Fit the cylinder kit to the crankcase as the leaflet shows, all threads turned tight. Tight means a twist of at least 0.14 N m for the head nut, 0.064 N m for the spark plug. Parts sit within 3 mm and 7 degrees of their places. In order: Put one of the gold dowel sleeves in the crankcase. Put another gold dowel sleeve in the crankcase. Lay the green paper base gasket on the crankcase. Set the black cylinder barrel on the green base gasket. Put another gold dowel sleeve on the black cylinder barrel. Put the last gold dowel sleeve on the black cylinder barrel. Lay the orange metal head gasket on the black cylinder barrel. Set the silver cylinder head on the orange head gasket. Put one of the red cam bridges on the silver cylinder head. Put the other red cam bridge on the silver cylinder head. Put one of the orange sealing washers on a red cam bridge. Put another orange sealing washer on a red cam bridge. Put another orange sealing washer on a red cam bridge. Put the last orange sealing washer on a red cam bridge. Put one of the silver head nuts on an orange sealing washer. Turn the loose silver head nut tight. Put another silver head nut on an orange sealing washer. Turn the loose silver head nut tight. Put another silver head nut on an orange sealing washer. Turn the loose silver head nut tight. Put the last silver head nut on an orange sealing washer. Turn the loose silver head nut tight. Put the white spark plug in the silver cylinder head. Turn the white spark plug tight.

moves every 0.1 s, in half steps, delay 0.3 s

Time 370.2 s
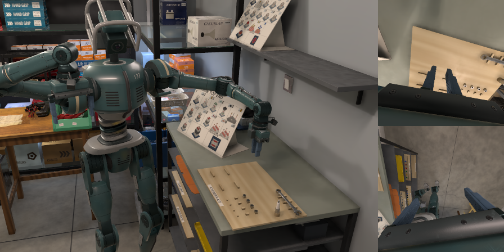C523 R408611512500600500418500442110e339584523 L577684583496600501531502405025e547624649

L462532387498502496500e468510391
L465538397498502496500
L470544414498502496500
L482548447
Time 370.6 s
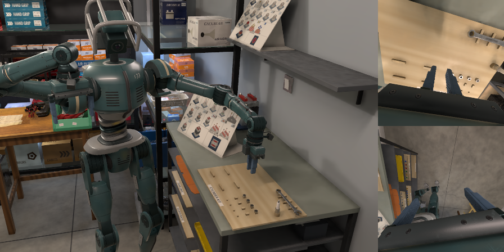C523 R408611512500600500418500442110e339584523 L569691558499600500530500405025e542628627

L496542478
L502526496
hold
L500500500
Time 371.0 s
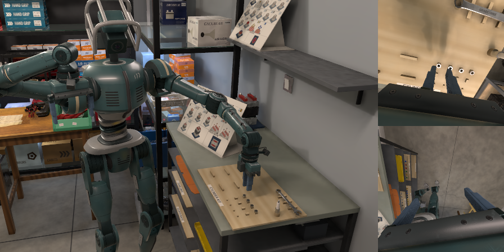C523 R408611512500600500418500442110e339584523 L565701545501600500529499404025e534632612

hold
hold
hold
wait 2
L494512504
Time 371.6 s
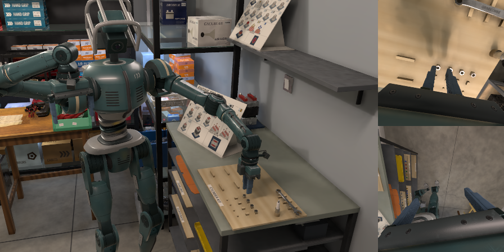C523 R408611512500600500418500442110e339584523 L565702545501600499529499404025e534632612

L490526505500502500500
L492528505
L494524504
L496518502
L498516500
